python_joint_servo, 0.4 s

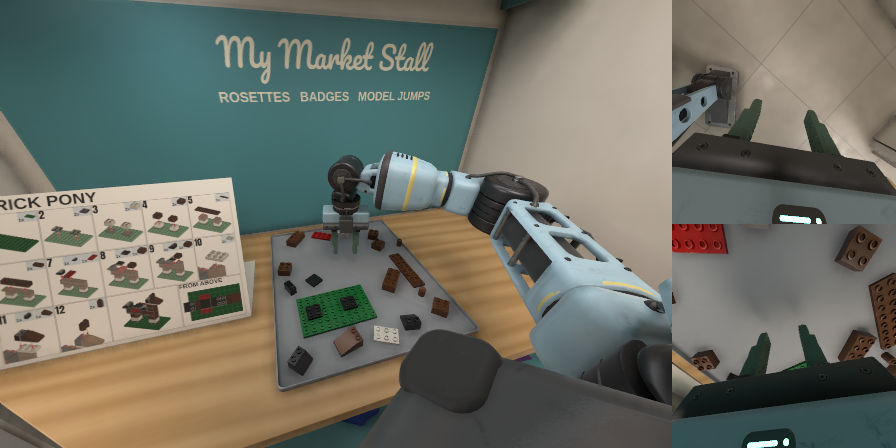R joints 124 65 -90 94 -88 94 -107, 520 -424 916, -1 0 -100, -71 -70 1, 41. L joints 22 15 -69 26 -134 21 -156, -34 293 260, -32 0 -95, 1 100 0, 60. Torso joints 361. Base. Head -45 31. Camera 194 -64 1286, 61 -61 -52, -71 -71 0
right.servo_j([2.167, 1.142, -1.567, 1.633, -1.537, 1.642, -1.860])
right.gripper.move(0.041)
left.servo_j([0.389, 0.269, -1.202, 0.452, -2.331, 0.374, -2.720])
left.gripper.move(0.060)
torso.move(0.361)
base.move(0.000, 0.000, 0.000)
head.move(-0.784, 0.542)

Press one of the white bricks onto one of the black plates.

right.servo_j([2.171, 0.944, -1.578, 1.066, -1.568, 1.648, -2.010])
left.servo_j([0.391, 0.260, -1.200, 0.434, -2.316, 0.367, -2.740])
torso.move(0.362)
